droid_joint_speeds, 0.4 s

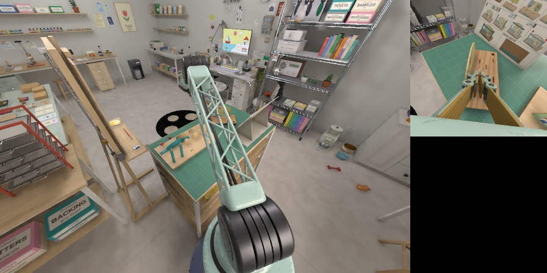R joints 29 68 57 -45 76 127, 769 -668 102, -49 -51 -71, -70 71 -3, 3. Torso joints 164. Camera 40 152 770, 53 -52 -67, -70 -72 0

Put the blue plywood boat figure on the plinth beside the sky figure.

[0.00, 0.00, 0.00, 0.00, 0.00, 0.00, 0.90, 0.000]
